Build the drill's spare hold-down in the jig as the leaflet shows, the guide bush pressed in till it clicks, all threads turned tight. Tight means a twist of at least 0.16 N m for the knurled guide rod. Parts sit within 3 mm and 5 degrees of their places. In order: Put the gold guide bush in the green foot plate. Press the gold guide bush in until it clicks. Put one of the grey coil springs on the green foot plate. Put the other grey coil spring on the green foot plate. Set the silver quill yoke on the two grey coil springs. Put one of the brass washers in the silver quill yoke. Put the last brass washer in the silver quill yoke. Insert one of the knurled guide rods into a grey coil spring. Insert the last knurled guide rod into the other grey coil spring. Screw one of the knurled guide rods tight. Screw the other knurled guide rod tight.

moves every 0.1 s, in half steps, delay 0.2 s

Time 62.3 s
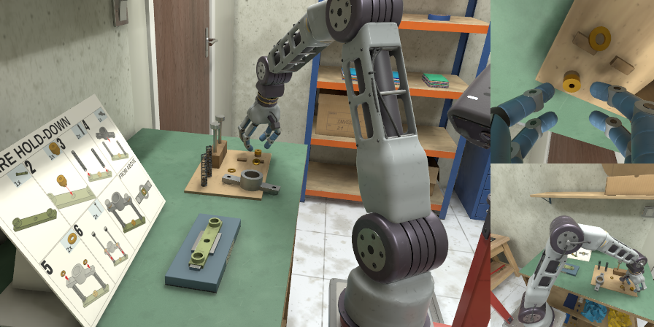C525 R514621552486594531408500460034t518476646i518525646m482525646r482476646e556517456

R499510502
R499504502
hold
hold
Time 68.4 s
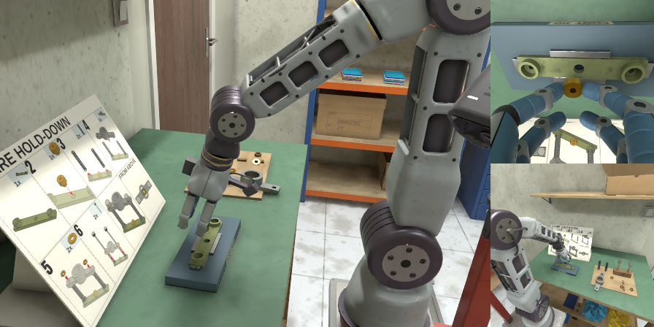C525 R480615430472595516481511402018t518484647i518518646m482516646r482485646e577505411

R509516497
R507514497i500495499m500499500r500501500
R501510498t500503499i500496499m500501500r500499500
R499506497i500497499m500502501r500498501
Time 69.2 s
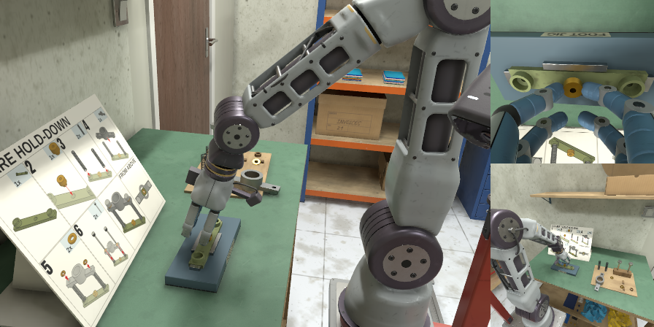C525 R482619429472595516481511402017t518484647i518518647m482514646r482487646e576505411

R501502496498500499500r500499500
R500502500493500500500t500501500
R502502504486500503500r500499500
R503502507483500503500t500503499i500497499m500499499r500501499
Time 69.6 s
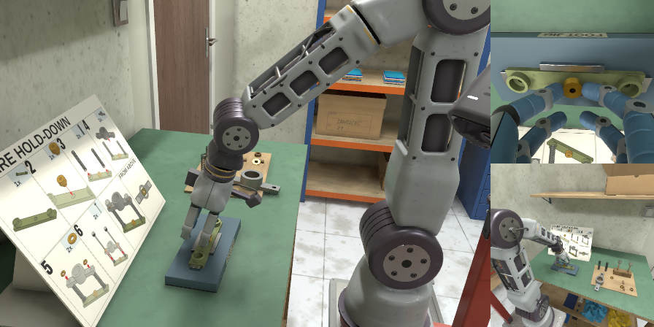C525 R482619428472595516481510402018t518484647i518518646m482516646r482485646e576505411

R501502506485500504500
R499500504491500503500m500499500r500501500
Rt500504499i500495499m500498500r500501500
Rt500505498i500493498m500496499r500504499
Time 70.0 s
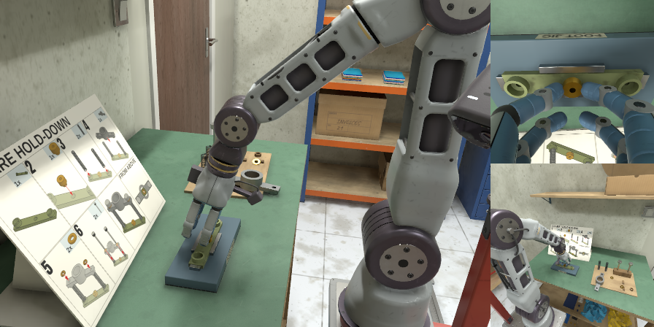C525 R482620429470595506481500402018t518484647i518518646m482515645r482486645e576505411

hold
Rt500504499i500495499m500499500r500501500
Rt500503499i500496499r500499500
Rt500502499m500502501r500497501
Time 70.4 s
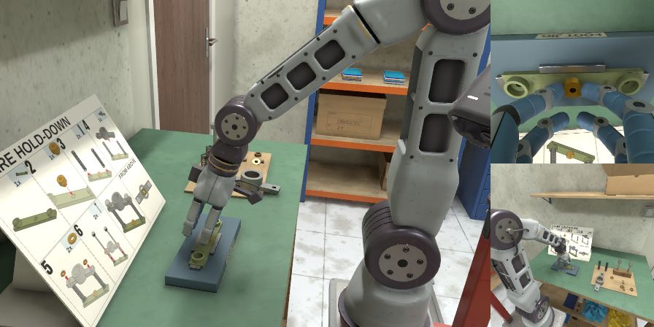C525 R482620429469595505481499402017t518485647i518517646m482512645r482489645e576505411

Ri500497499m500502501
Rm500503501r500498501
Rt500501500i500499500m500501500r500499500
Rt500501500i500499500m500499499r500501499
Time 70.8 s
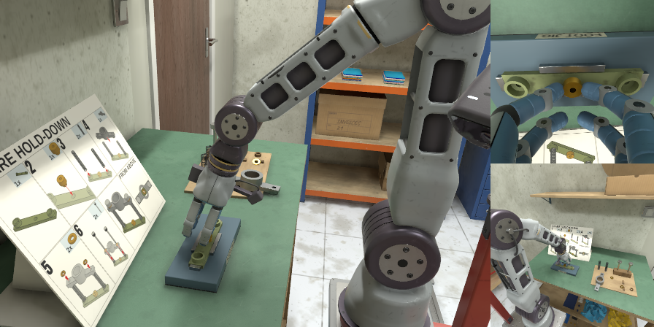C525 R482620429470595505481499402018t518484647i518518647m482514646r482487646e576505411

Rt500499500i500501500
Rm500500499r500500499
Rt500498500i500501500m500501500r500499500
Ri500501500m500502501r500498501
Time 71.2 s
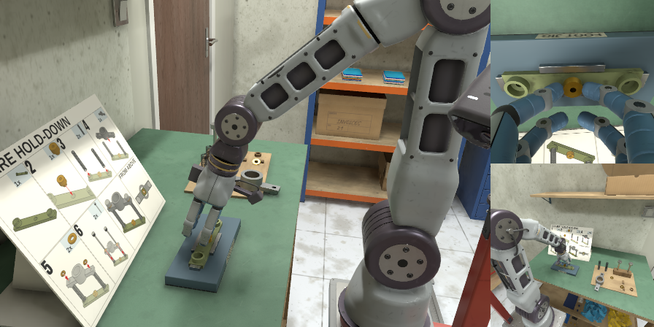C525 R482620429470595505481499402019t518484647i518519647m482513645r482487645e576505411

Rt500495500i500505500m500505501r500494501
Ri500504500m500506501r500493501
Ri500502500m500506501r500494501
Rr500496501
R500498500499500497500
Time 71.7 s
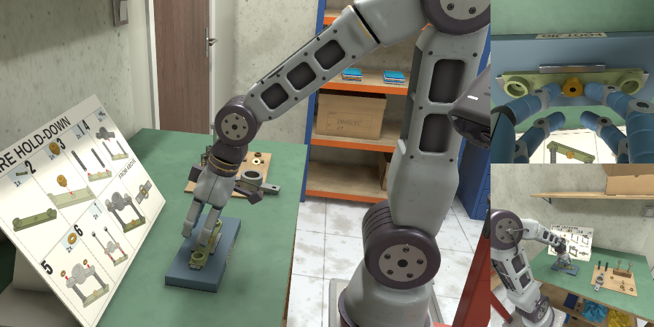C525 R482620429470595505481499402027t518479647i518522647m482517646r482483646e576505411

R500492500m500502500
R498486499501500496500r500499500
R499482497501500496500m500501500
R499486497501500496500
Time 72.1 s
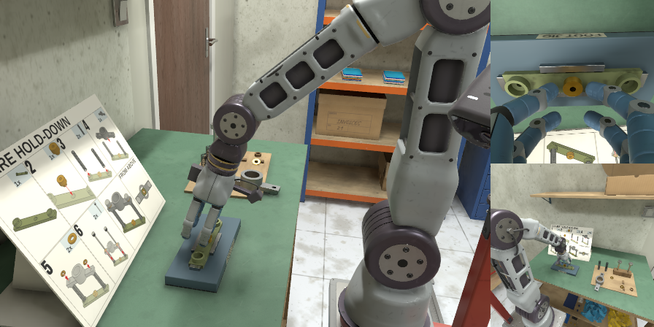C525 R482619429471595505481499402029t518478647i518523647m482521646r482479646e576505411

hold
hold
hold
hold
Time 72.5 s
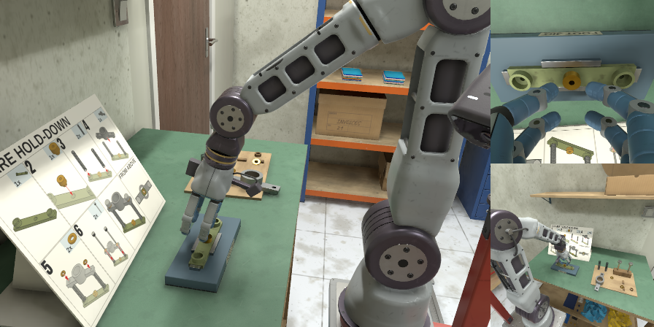C525 R482616429473596505481500402029t518478647i518523647m482522646r482478646e577505411

hold
Rt500504500i500496500m500497500r500503500
Rt500506500i500494500m500495500r500505500
hold
Rt500506500i500494500m500495500r500505500
Rt500505500i500494500m500495500r500505500
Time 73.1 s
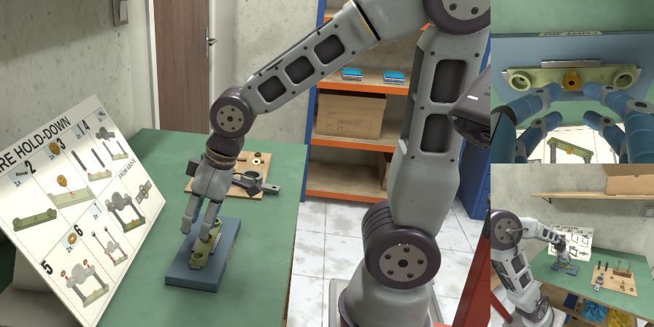C525 R482616429473596505481500402020t518482647i518519647m482519646r482481647e577505411

Rt500505500i500494500r500505500
Rt500505500i500494500m500495500r500505500
Rt500505500i500494500m500495500r500505500
Rt500505500i500494500m500495500r500505500
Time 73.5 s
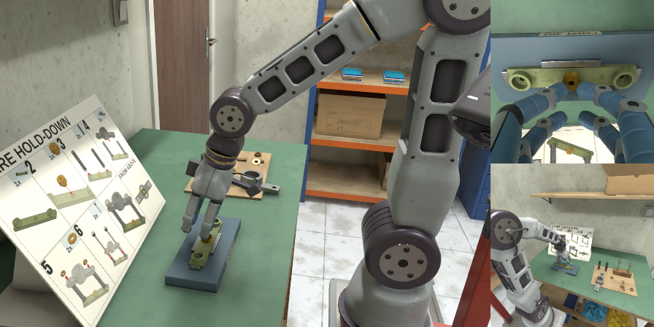C525 R482616429473596505481500402008t518489647i518512647m482514646r482487647e577505411

Rt500505500i500494500m500495500r500505500
R500502500m500495500r500505500
R500506500i500497499m500495500r500504500
R500510500t500506498i500492497m500495498r500505498
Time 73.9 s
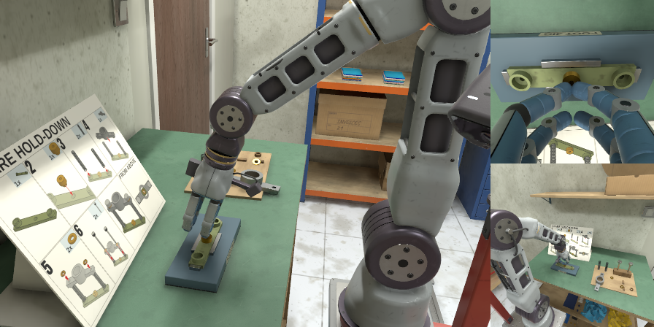C525 R482616429473596505481500402000t518494647i518507648m482508647r482492647e577505411

R500514500t500505498i500493497
R500518500t500509496i500487494m500490495r500511495
R500522500t500521488i500470482m500473484r500528483
R500524500t500534475i500454461m500457464r500544463
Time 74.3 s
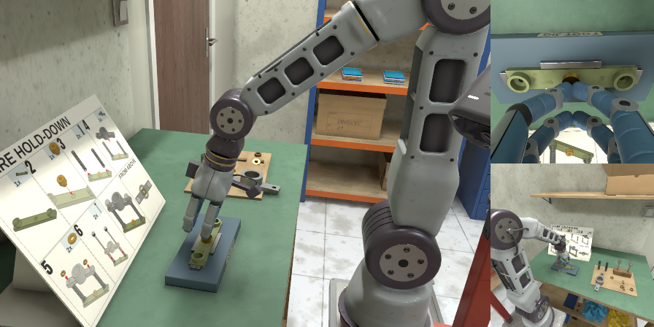C525 R482617429473596505481500402000t518494647i518507647m482507647r482494647e576505411

R500524500t500534475i500453460m500456462r500544462
hold
R502522504i500455463m500457464
R502518504
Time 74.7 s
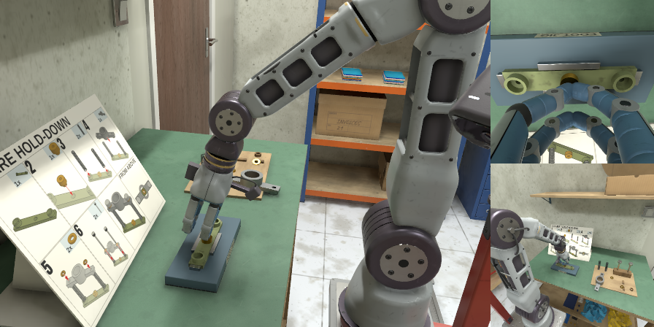C525 R482618428473596505480499402000t518497646i518505645m482505645r482496646e575505411

R502512504
R501500503
R501486503
R501476503i500454462
R502474501
R500484500
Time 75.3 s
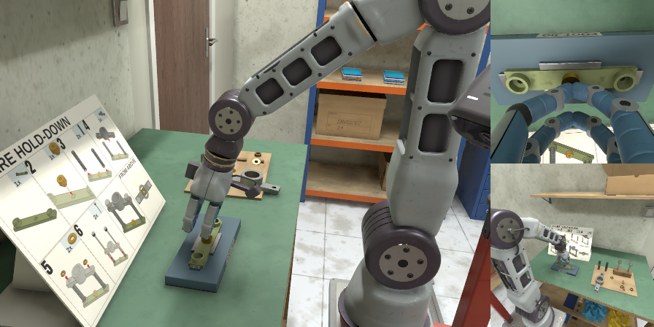C525 R482617429474596505480500402000t518497646i518505646m482505645r482496646e576505411

Ri500454461
hold
hold
Rt500530478i500457465m500460467r500540466
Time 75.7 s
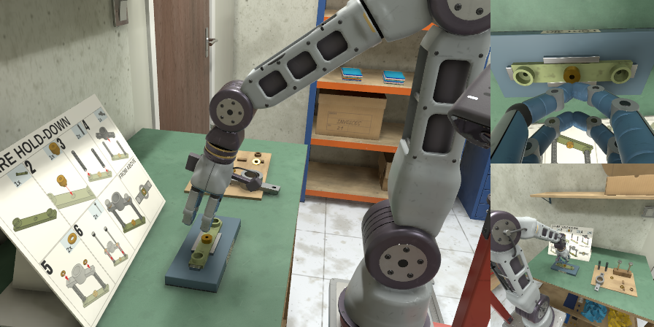C525 R482614429473596505481500402000t518497646i518505646m482505645r482496646e579505410

Rt500524483i500463474m500467475r500533475
Rt500518488i500471482m500475483r500525483
Rt500511493i500480489m500484490r500516490
Rt500504497i500491496m500494496r500506496
Rt500500499i500497499m500500499r500500499
R501498510t500495500i500503500m500505500r500495500
R500494522t500486500i500515501m500514501r500485501
R498486542502502501500t500480500i500522501m500520501r500479501
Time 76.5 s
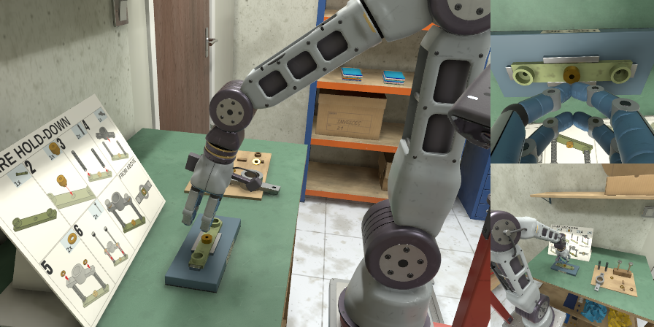C525 R482614429473596505481500402000t518492646i518506646m482508645r482493645e579505410

R499478562m500517502
R498470585504506501500t500492500i500510500m500509501r500490501
R498462600509508501500r500497501
R500456608510508499500t500501501m500499500
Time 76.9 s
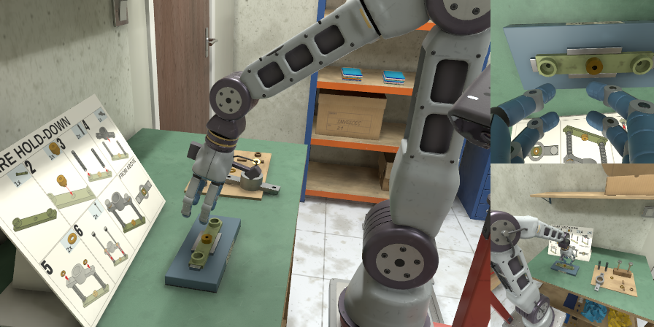C525 R482610439472596506480500402036t518474646i518525647m482525646r482475646e578505410

R500454611509510497500i500499500r500501500
R498454614508510496500r500502500
R498456614507510497500t500501500m500499500
R500458615502508501500i500499500
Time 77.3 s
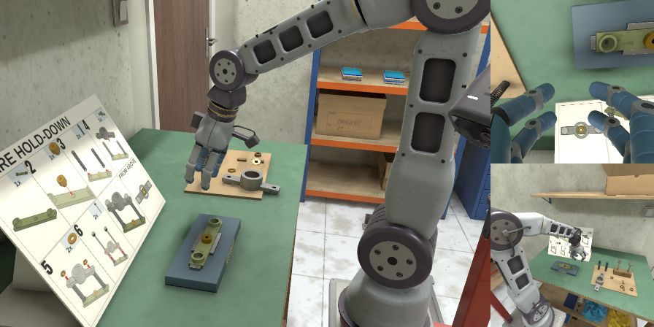C525 R482601460474596513474506404036t518474647i518526647m482526647r482474647e576505411

R498462617495508504500t500501500
R495474615493506507500t500502500i500498500m500499500r500501500
R490490604493504507500i500499500
R488512576496502507500
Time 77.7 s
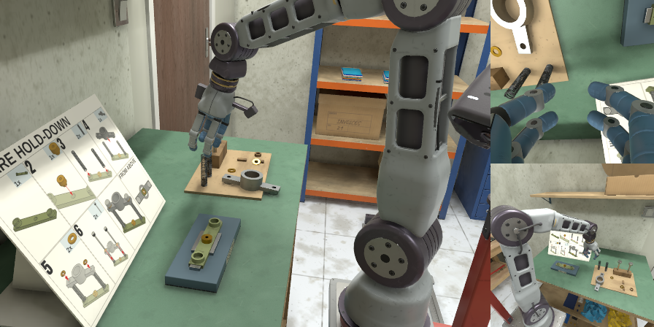C525 R481593484473596513469504405034t518475647i518525647m482525647r482475647e568506416

R487526544498502503500
R491526518
R494516506
R497508501
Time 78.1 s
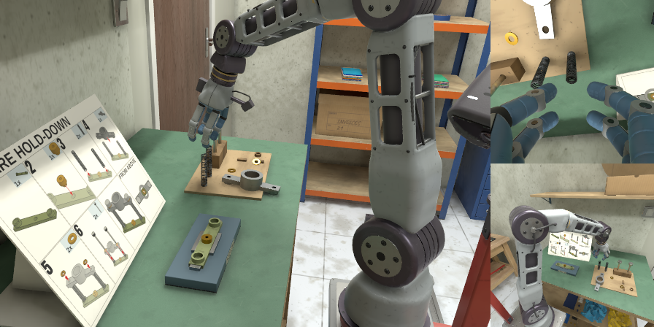C525 R479596497470595510467500406032t518476647i518524647m482524647r482476647e561507426

hold
hold
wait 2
R500506500
R497514501
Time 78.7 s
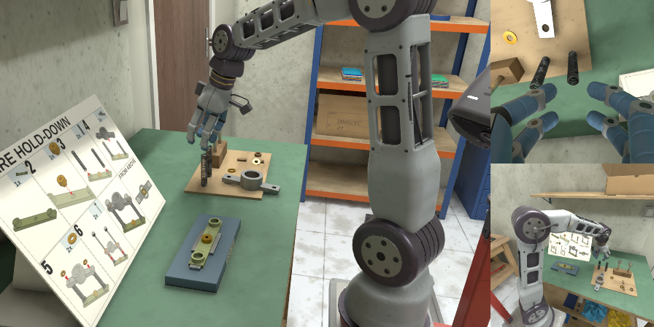C525 R478597498470595511467500406032t518476647i518524647m482524647r482476647e559508427

R496528499
R493536500
R492538502
R491534503
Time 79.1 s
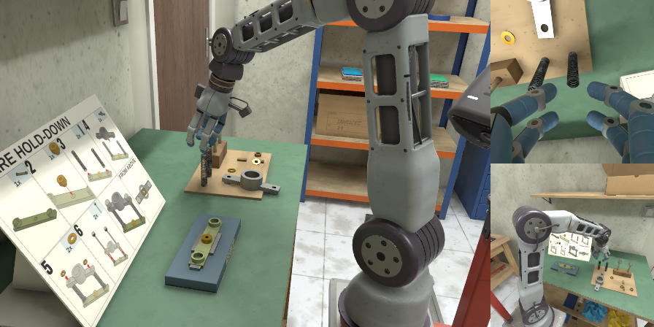C525 R478600498470595511467500406032t518476647i518524647m482524647r482476647e559508428

R492528502
R492522502
R494516501
R497510501
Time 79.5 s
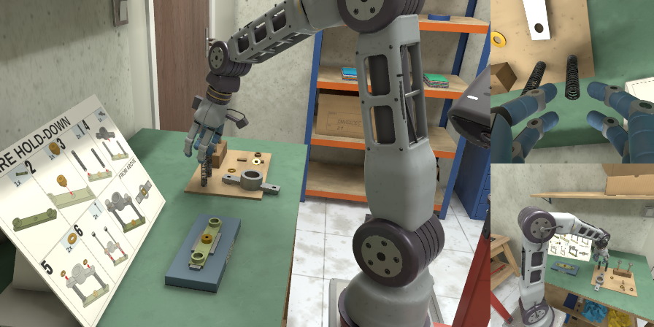C525 R476607498470595510467500406032t518476647i518524647m482524647r482476647e556509431

R500504500
hold
Rt500502500i500498500m500498500r500502500
Rt500505500i500494500m500495500r500506500
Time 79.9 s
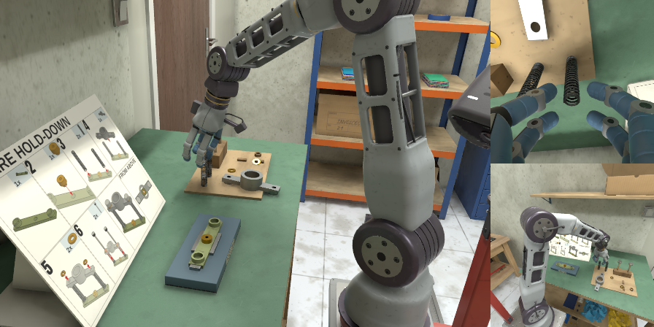C525 R475609498470595510467500406032t518476647i518524647m482524647r482476647e554509432

Rt500509500i500491500m500492500r500509500
Rt500505500i500494500m500495500r500506500
Rt500505500i500494500m500495500r500506500
Rt500501500i500498500r500502500
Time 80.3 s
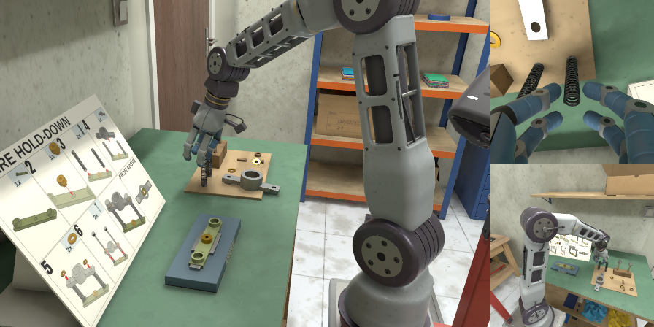C525 R475609498470595511467500406019t518483647i518518647m482519647r482482647e555509432

Rt500504499i500494498m500494499r500506498
Rt500507497i500489495m500490496r500510496
Rt500510496i500486494m500488495r500513495
R500494500r500509496
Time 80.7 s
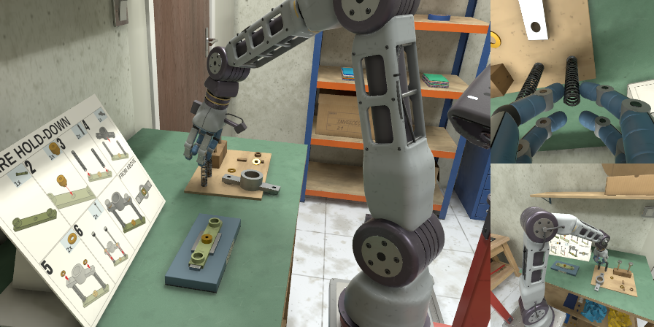C525 R475609498470595511467500406013t518485647i518514646m482512645r482489645e555509432

R500484500t500510497r500506498
R499470502
R497462501
R500466500r500504498
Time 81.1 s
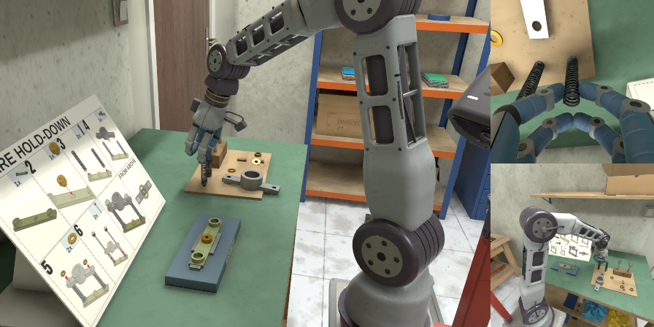C525 R475607498470595511467500406012t518486646i518514646m482507643r482494643e555509431

R500476500t500508497i500489497m500498500r500502499
R500488500t501507497i500491497m500499500r500501499
Rt501506497i500491497m500499500r500499500
Ri500492497m500501500
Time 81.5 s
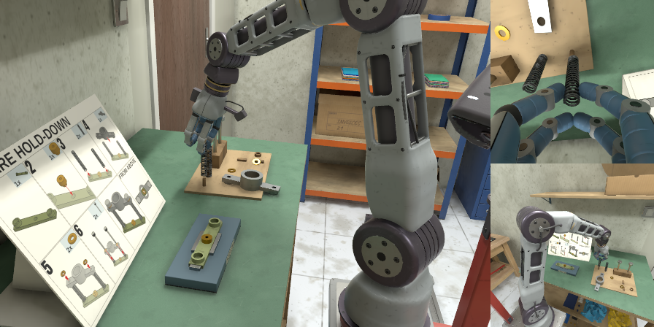C525 R475601499470595511467500406012t518486647i518514646m482508644r482494644e557509430

Rt500505498i500493498r500499501
Rt500506498i500491497m500499500r500502500
Rt499508497i500488495m500496498r500504498
hold
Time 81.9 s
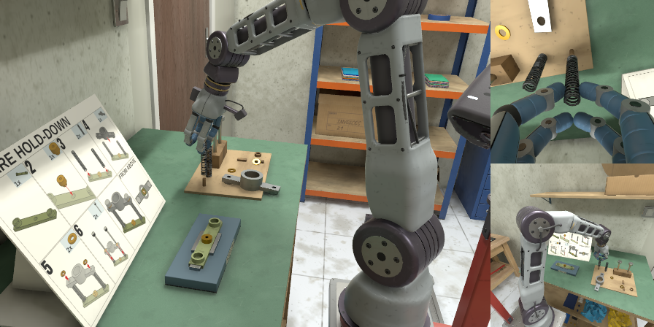C525 R475601498470595511467500406013t519486646i518515647m482509644r482493644e557509429

Ri500488496m500496499
Rm500497499r500503499
R500498500
R500494500
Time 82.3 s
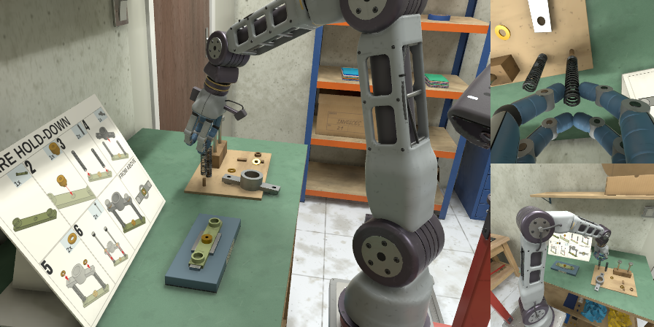C525 R475601498470595511467500406012t518486646i518514647m482507644r482494643e557509429

R501484496i500489496m500498499r500502499
R502472487503498499500t501507498i500490497m500499500r500501500
R504462462504496498500i500491497
R506458430506494494500m500499500
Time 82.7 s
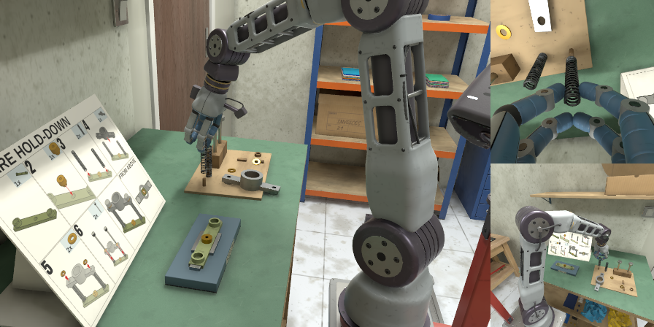C525 R475599498470595511467500406012t518486646i518514647m482507644r482494644e557508429

R508458402510492492500t500505498i500492497m500501500r500499500
R509466386510488492500t500504498i500494498m500502501r500498501
R510474377506486494500i501495498m500503501r500497501
R512482375502484497500t500503498i501496498m500504501r500497501
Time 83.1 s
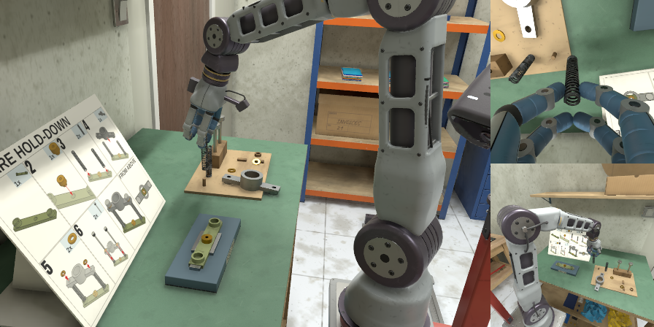C525 R477590480474595515473508404013t519486647i518515647m482508644r482493644e567506417

R512486375498484499500t500504499i501496499m500502501
R512492375496484499500t500505498i501492497m500499499r500502499
R512498375496484499500t500508497i501488495m500493497r500507497
R512502375499482502500t500509497i501486495m500492497r500508497
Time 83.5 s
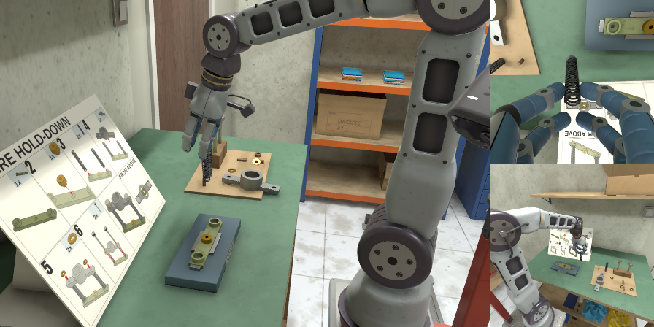C525 R479587458473595514482509402013t519486647i518515647m482511645r482490645e577505410

R511508372504484501500i501487495m500495498r500505498
R511516372511486498500t500508497i501488496m500497499r500503499
R509528383514490497500t500507498i501490497m500499500r500501500
R509536400514492497500t500506497i501492497m500500501r500499500
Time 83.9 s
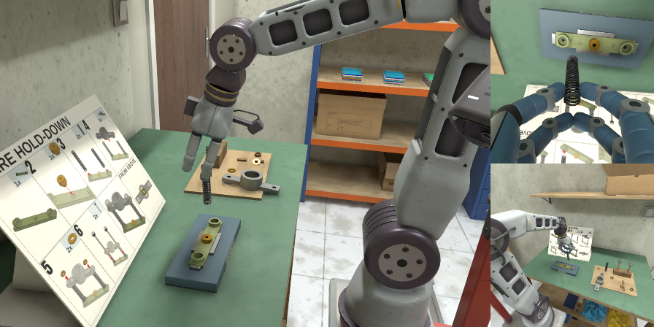C525 R482588432472595513493512401012t519487647i518514647m482507644r482494644e588506408

R506542430510494499500t500505498i501493498m500502501r500498501
R504542462506496499500t500504498i501494498m500503501r500497501
R502532487t500503499i502495499r500497501
R499520497i502495499m500503501
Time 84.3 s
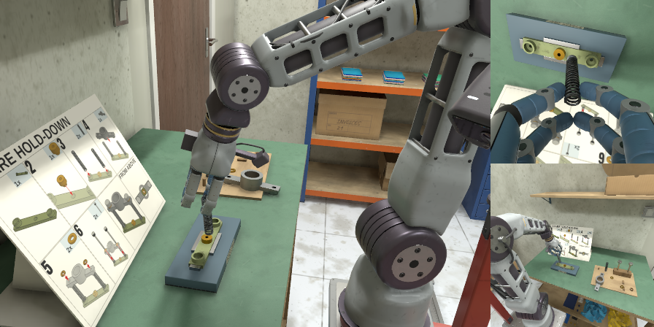C525 R483595415472594521498521402012t519486647i518515647m482509645r482493644e590506412

R500510500i502494498m500501500r500499500
Rt499504499i502493498m500499500r500501500
Ri502493497
Rt500505498i502493497
